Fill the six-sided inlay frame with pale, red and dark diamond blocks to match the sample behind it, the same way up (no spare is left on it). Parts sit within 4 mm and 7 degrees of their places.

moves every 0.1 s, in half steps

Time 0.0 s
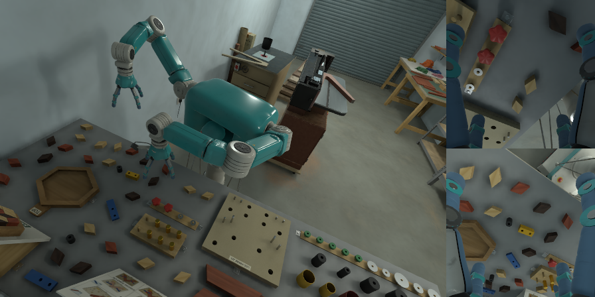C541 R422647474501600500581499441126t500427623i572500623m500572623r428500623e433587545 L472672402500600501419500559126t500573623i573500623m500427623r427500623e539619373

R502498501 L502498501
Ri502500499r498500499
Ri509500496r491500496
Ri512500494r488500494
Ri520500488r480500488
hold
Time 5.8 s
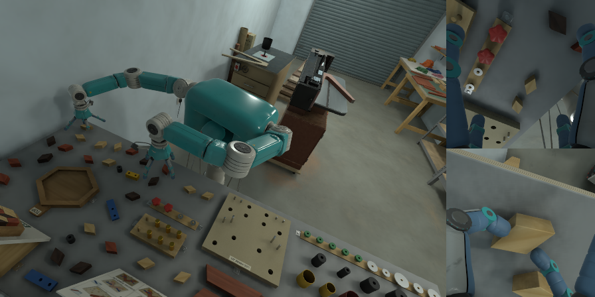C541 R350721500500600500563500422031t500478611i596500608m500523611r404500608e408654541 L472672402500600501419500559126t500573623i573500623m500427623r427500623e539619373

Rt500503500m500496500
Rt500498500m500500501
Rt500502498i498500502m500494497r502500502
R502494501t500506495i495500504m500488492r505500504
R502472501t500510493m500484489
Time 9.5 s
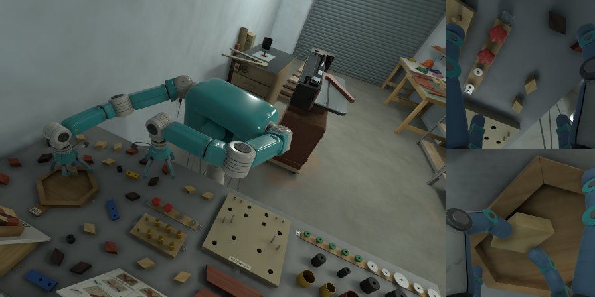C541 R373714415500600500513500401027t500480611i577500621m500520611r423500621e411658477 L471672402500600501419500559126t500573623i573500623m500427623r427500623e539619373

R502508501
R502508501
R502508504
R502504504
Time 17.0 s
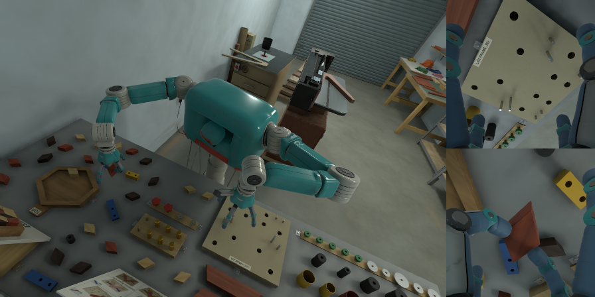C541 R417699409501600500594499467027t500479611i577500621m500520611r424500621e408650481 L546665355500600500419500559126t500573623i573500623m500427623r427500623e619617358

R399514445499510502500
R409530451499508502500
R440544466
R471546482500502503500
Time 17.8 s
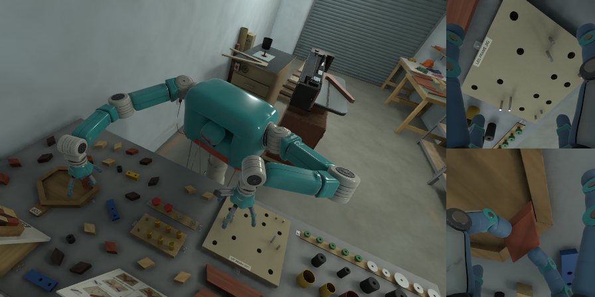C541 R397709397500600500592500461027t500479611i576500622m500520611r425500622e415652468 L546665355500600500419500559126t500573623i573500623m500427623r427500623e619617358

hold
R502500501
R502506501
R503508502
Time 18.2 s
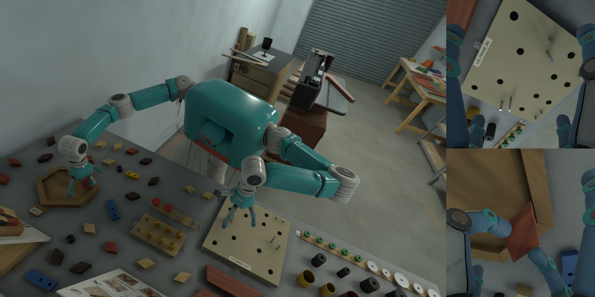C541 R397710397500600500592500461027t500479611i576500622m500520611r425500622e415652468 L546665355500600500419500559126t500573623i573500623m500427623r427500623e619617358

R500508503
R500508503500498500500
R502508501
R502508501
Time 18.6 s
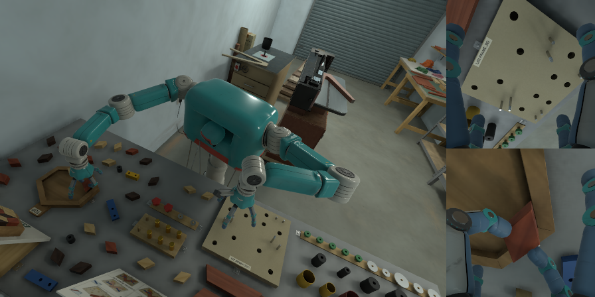C541 R397713397500600500592500462027t500479611i576500622m500520611r425500622e415654468 L546665355500600500419500559126t500573623i573500623m500427623r427500623e619617358

R500508503
R500508503
R502508501
R504508501
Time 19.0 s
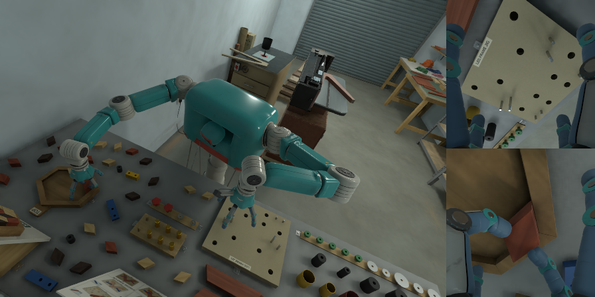C541 R397715397500600500592500462027t500479611i576500622m500520611r425500622e416655468 L546665355500600500419500559126t500573623i573500623m500427623r427500623e619617358

R503506502
hold
hold
hold
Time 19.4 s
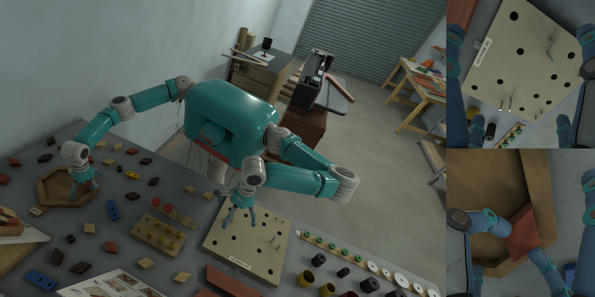C541 R397716397500600500592500462027t500479611i576500622m500520611r425500622e416655468 L546665355500600500419500559126t500573623i573500623m500427623r427500623e619617358

R502498501t500507496i499500500m500490495
Rt500501499i499500500m500498499
R502498501t500499500i501500500m500501500
Rt500497500i501500500m500503500
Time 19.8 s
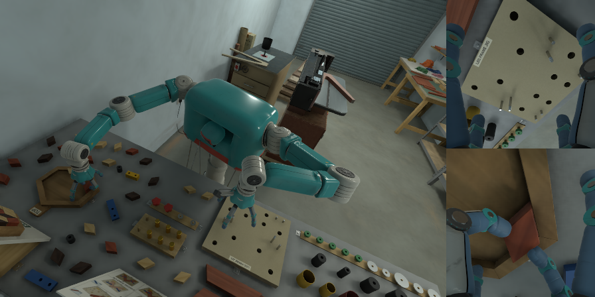C541 R397717397500600500592500462028t500479611i576500622m500520611r425500622e416655468 L546665355500600500419500559126t500573623i573500623m500427623r427500623e619617358

R502496501t500496500m500504500
R502492501t500495500i503500498m500506500r496500498
R502480501i511500494r489500494
R508464503500496500500i512500493r488500493
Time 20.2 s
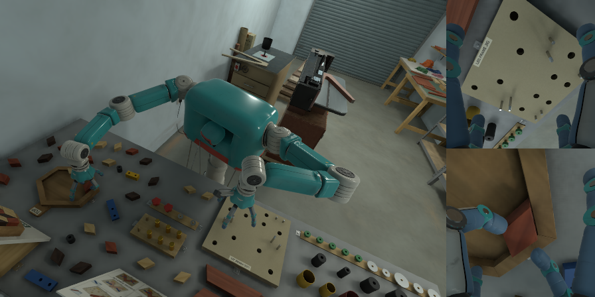C541 R398715397500600500592500462037t500474611i580500620m500525611r421500620e416655468 L546665355500600500419500559126t500573623i573500623m500427623r427500623e619617358

R535444507500482500500i512500492r486500491
R570434511500466500500i508500494m500501500r489500493
R599452513500450500500i508500494r491500494
R616478516500438500500i506500495
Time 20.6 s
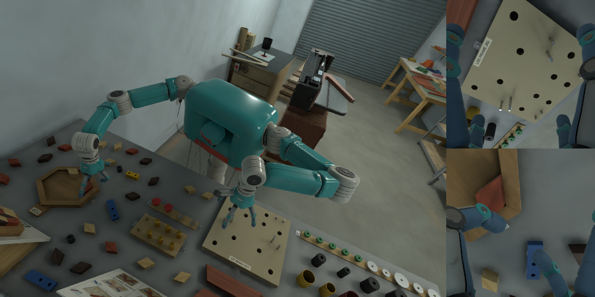C541 R411704399500600500599500485040t500473611i592500612m500526611r406500611e412651473 L546665355500600500419500559126t500573623i573500623m500427623r427500623e619617358

R621494517501430498500r498500498
R619498516501428498500r499500499
R616498516501426498500
R612498515501424498500r498500498
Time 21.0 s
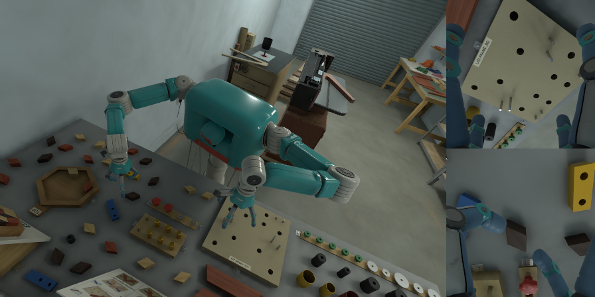C541 R437703403500600500592500539040t500473611i596500609m500526611r406500610e412652472 L546665355500600500419500559126t500573623i573500623m500427623r427500623e619617358

R609498516501426498500
R607498514500426500500
R607496514500426500500
R609496516501426498500r497500497
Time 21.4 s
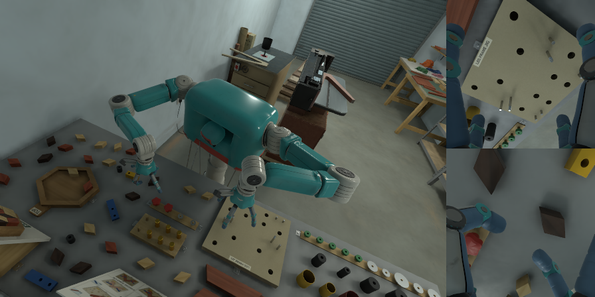C541 R460703407500600500556500583040t500473611i596500609m500527611r406500610e417653465 L546665355500600500419500559126t500573623i573500623m500427623r427500623e619617358

R612498515501426498500
R615498515500426500500
R621500517500428500500
R621504517500432500500
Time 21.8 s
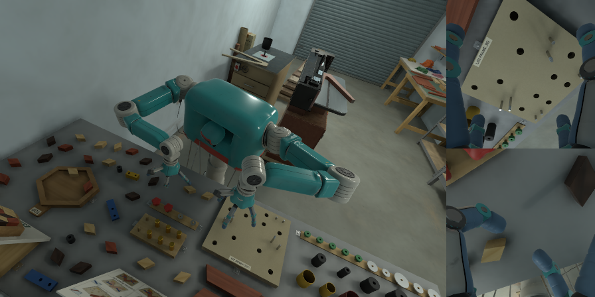C541 R486703411500600500503500600040t500473611i596500609m500526611r406500610e427653454 L546665355500600500419500559126t500573623i573500623m500427623r427500623e619617358

R613524517500440500500
R600546514500452500500
R561556509501470498500
R524552505501486498500
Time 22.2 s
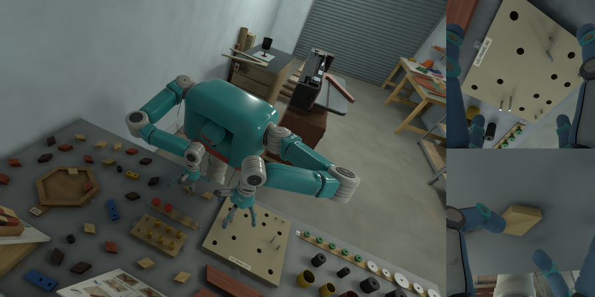C541 R506712414499600501467499594040t500473611i596500609m500527611r406500610e440658445 L547665355500600500419500559126t500573623i573500623m500427623r427500623e619617358

R505532504498496499500
hold
hold
R500496500
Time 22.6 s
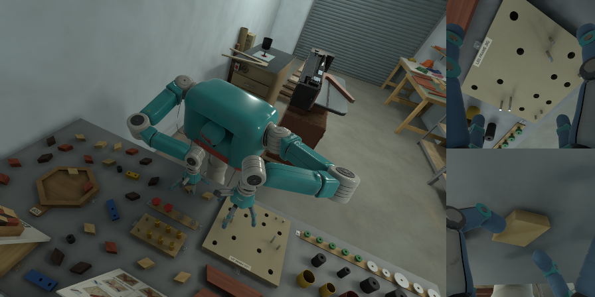C541 R507717414500600500465500594040t500473611i596500609m500527611r406500610e441660446 L547665355500600500419500559126t500573623i573500623m500427623r427500623e619617358

hold
hold
R500498500
hold
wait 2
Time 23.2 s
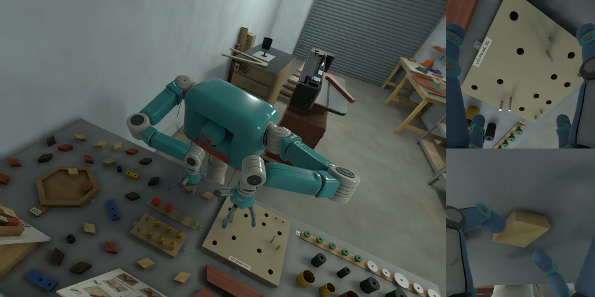C541 R506717414500600500465500594040t500473611i596500609m500527611r406500610e441660446 L546665355500600500419500559126t500573623i573500623m500427623r427500623e619617358

R502510504t500506500m500495500r498500498
R504520505
R505514504
Rt500503500m500495500
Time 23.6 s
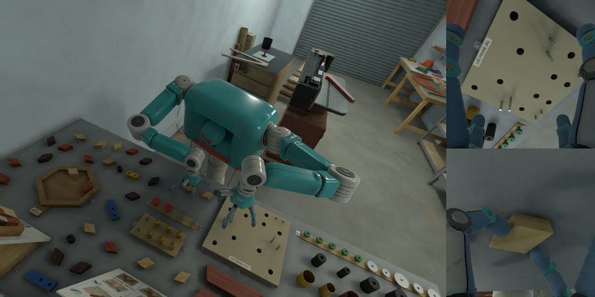C541 R507720414500600500465500594031t500478611i596500609m500522611r406500611e441662446 L546665355500600500419500559126t500573623i573500623m500427623r427500623e619617358

Rt500503500m500495500
Rm500500501
Rt500502498i499500501m500495497r498500499
R499494502i497500503r500500499
R499470502t500503498i496500504m500492496r501500501
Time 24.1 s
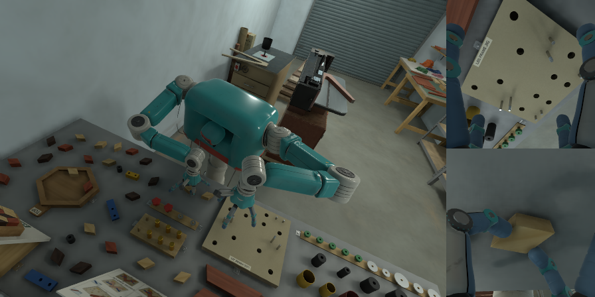C541 R507719414500600500465500594027t500480611i595500609m500520611r406500610e441662446 L547665355500600500419500559126t500573623i573500623m500427623r427500623e619617358

R497440500i495500504r503500502
R480412497t500504498i498500502r504500503 L502496501
R455404493500502500500t500505497i499500501m500492496r504500503
R421428487500504500500t500506497i498500502r505500504
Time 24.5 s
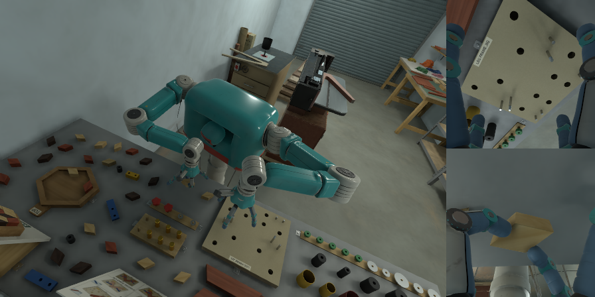C541 R502703413500600500466500594027t500479611i592500612m500519611r409500613e436652446 L547665355500600500419500559126t500573623i573500623m500427623r427500623e619617358

R391462481500506500500t500507496i498500501m500491495r505500503
R376484481501506498500i498500501m500490495r505500503
R373494481500506500500t500508495i499500501m500489494r504500502
R376498481502508501500i495500503m500488493r503500502
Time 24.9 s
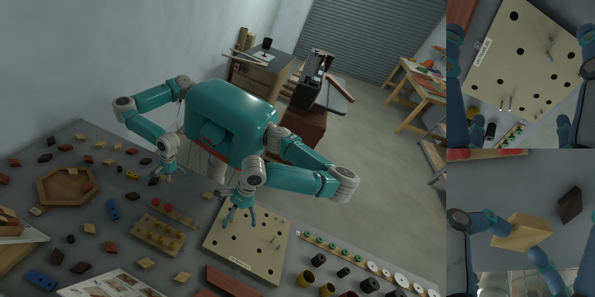C541 R476698409500600500470500595027t500479611i590500614m500520611r415500617e422648458 L546665355500600500419500559126t500573623i573500623m500427623r427500623e619617358

R376498481502508501500t500509494m500487492r503500502
R376496481500508500500
R373496481499508502500t500510494i496500503m500485491r504500502
R375496482499508502500i495500503r504500502
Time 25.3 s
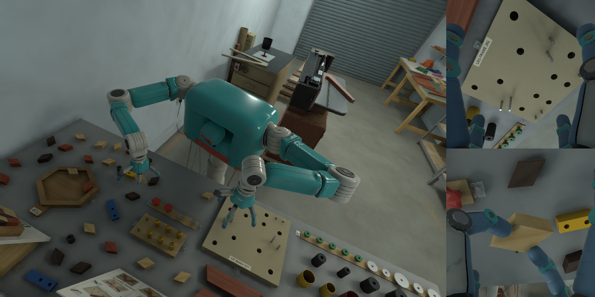C541 R448698403500600501476500597027t500479611i584500617m500520611r418500618e414646468 L546665355500600500419500559126t500573623i573500623m500427623r427500623e619617358

R376498481499508502500t500511493i495500503m500484490r504500502
R376498481499508502500t500512492i498500501m500483489r503500502
R376496481500508500500i498500501r503500502
R376496481500508500500i497500501r503500502
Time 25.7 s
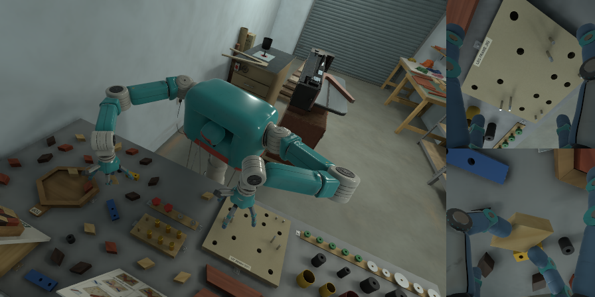C541 R421698398501600501482499598027t500479611i580500620m500520611r422500621e412644471 L546665355500600500419500559126t500573623i573500623m500427623r427500623e619617358

R379498480499506502500
R395508482499504502500
R410520486499504502500i498500501
R427530490
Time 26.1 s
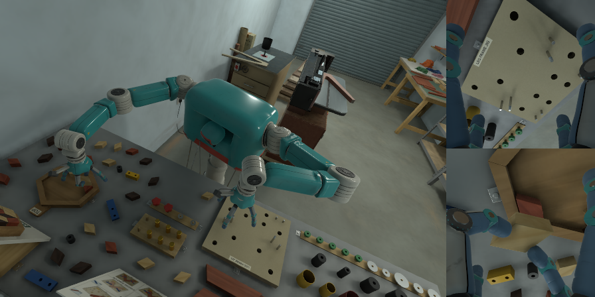C541 R397701394501600501486500599027t500479611i577500621m500520611r424500622e416644464 L546665355500600500419500559126t500573623i573500623m500427623r427500623e619617359

R455542493499502502500
R478542496
R493522500
R500502500500500503500
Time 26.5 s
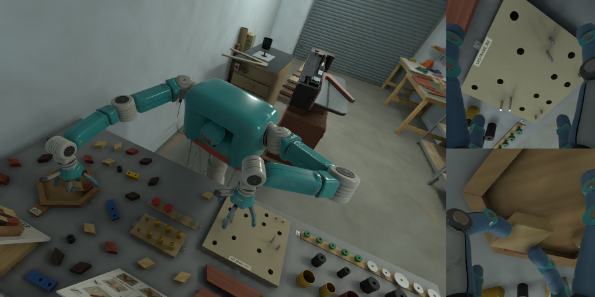C541 R390709393501600500487500599027t500479611i576500622m500520611r424500622e422647457 L546665355500600500419500559126t500573623i573500623m500427623r427500623e619617358

hold
hold
hold
hold
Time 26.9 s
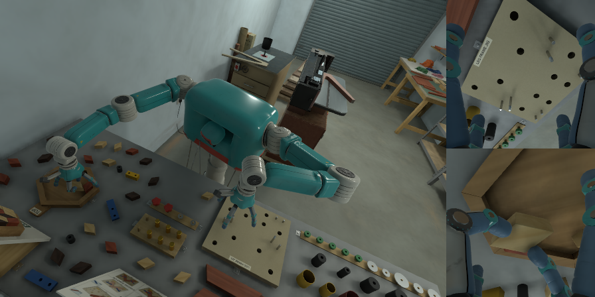C541 R390709393500600501487499599027t500479611i576500622m500520611r424500622e422647457 L546665355500600500419500559126t500573623i573500623m500427623r427500623e619617358

R500500500
R501504498
R501508498
R500508500
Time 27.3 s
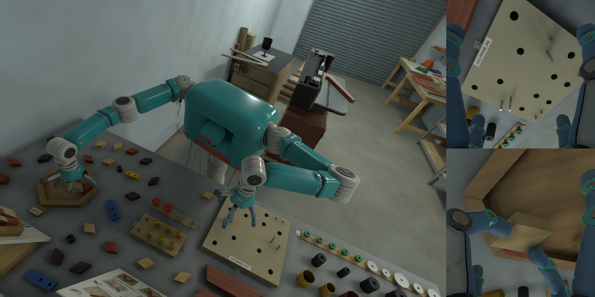C541 R390710392500600500487500599027t500479611i576500622m500520611r424500622e424648456 L547665355500600500419500559126t500573623i573500623m500427623r427500623e619617358

R503508502
R505506504
R502504504
R502506504
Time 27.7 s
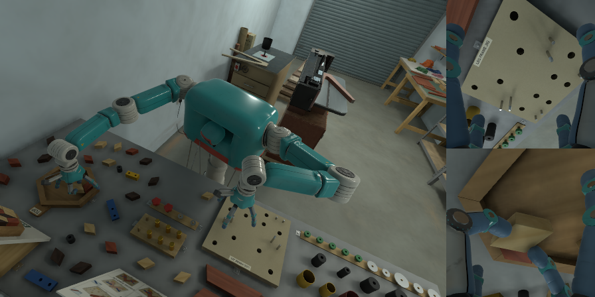C541 R391712392500600500487499599027t500479611i576500622m500520611r424500622e424649456 L546665355500600500419500559126t500573623i573500623m500427623r427500623e619617358

R503506502
R502506501
R502508501
R503510502
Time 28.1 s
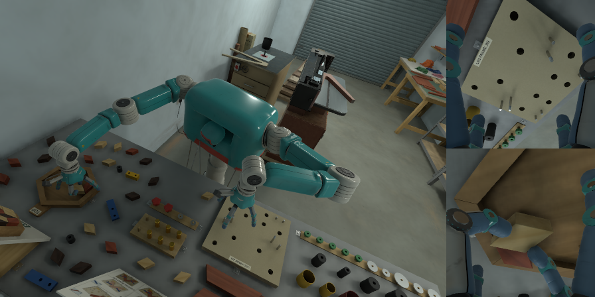C541 R391715392500600500487500599027t500479611i576500622m500520611r424500622e424650456 L547665355500600500419500559126t500573623i573500623m500427623r427500623e619617358

R503508502
hold
hold
hold
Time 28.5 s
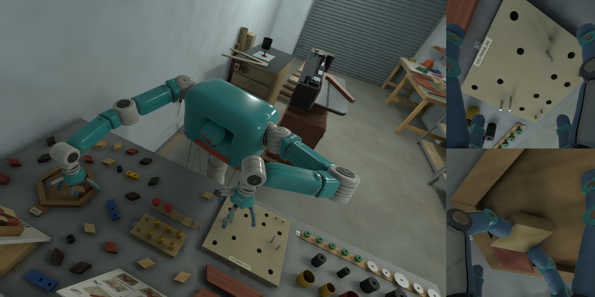C541 R391716393500600501487499599027t500479611i576500622m500520611r424500622e424651456 L547665355500600500419500559126t500573623i573500623m500427623r427500623e619617358

hold
Rt500509495m500487493
R499498502t500503498m500496498
Rt500499500m500501500
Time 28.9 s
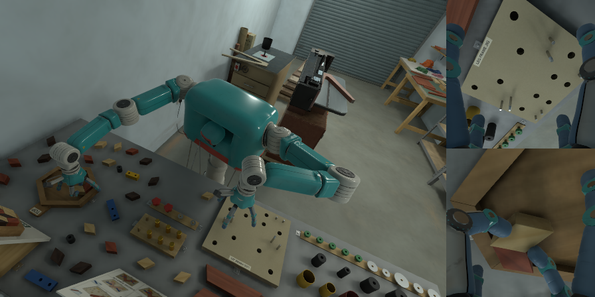C541 R391716393500600501487499599027t500479611i576500622m500520611r424500622e424651456 L546665355500600500419500559126t500573623i573500623m500427623r427500623e619617358

R502498501t500497500m500502500
R502496501t500496500m500504500
R500494503t500494500i506500497m500507500r494500497
R502480501i512500493r488500493
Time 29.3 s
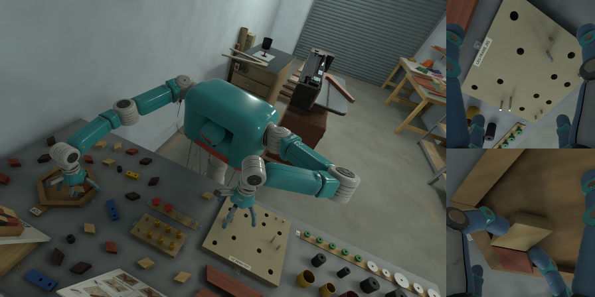C541 R391716393500600500487500599034t500476611i577500621m500523611r423500622e424651456 L546665355500600500419500559126t500573623i573500623m500427623r427500623e619617358

R504464501i516500490m500504500
R518444506r489500493
R535428514498498499500i509500493r490500492
R557436524498496499500i506500495r492500493
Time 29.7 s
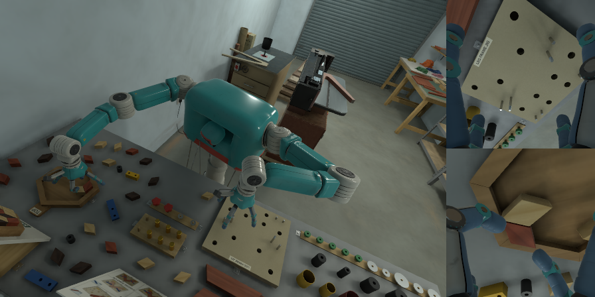C541 R395705394500600500486500599040t500473611i592500612m500527611r410500614e417646463 L546665355500600500419500559126t500573623i573500623m500427623r427500623e619617358

R582460531500494500500r494500495
R600480537501492498500t500501500i503500498e470508552
R611492540501490498500e478512541
R615498541501490498500
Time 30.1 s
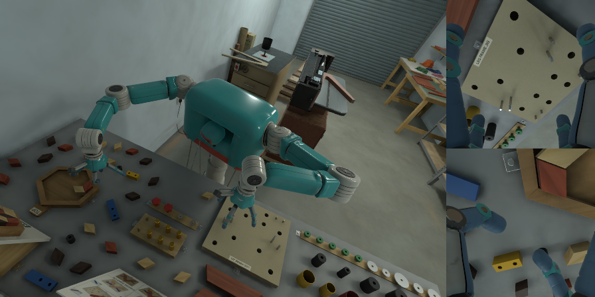C541 R414700402499600500481500598040t500473611i597500608m500527611r403500608e410645475 L546665355500600500419500559126t500573623i573500623m500427623r427500623e619617358

R618500543501488498500
R617498542501488498500
R617498542500488500500
R617500542500490500500
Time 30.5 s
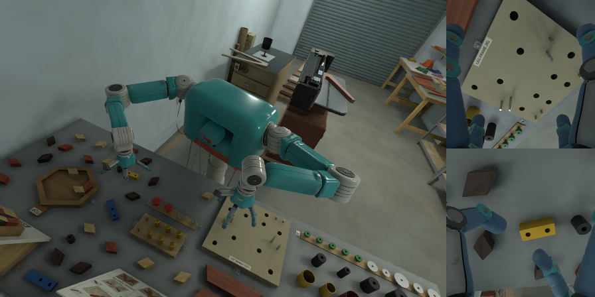C541 R440700411499600500473500596040t500474611i596500609m500527611r404500608e409647477 L546665355500600500419500559126t500573623i573500623m500427623r427500623e619617358

R617502542501490498500
R602522535501492498500
R570558526501494498500
R539578515
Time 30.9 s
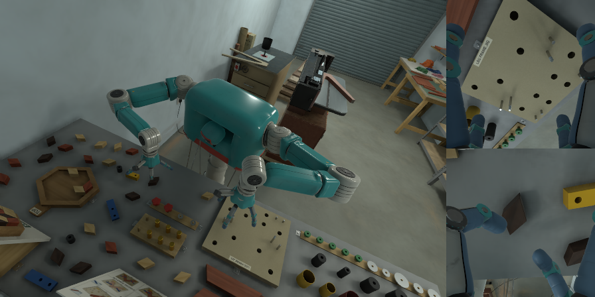C541 R461706419500600500467500594040t500474611i596500609m500527611r404500608e412652473 L547665355500600500419500559126t500573623i573500623m500427623r427500623e619617358

R515570507
R503546502
R500520503
hold
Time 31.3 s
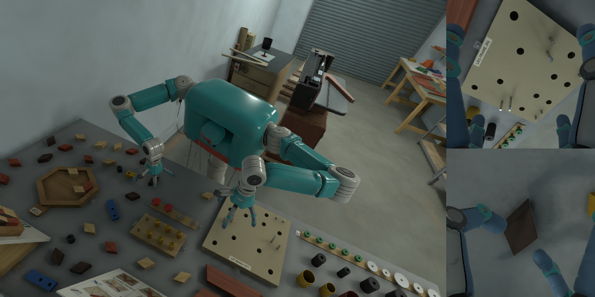C541 R463717420500600500467500594040t500474611i596500609m500527611r404500608e413659474 L547665355500600500419500559126t500573623i573500623m500427623r427500623e619617358

hold
hold
R502506501500498500500t500505500m500495500
R503514502500496500500
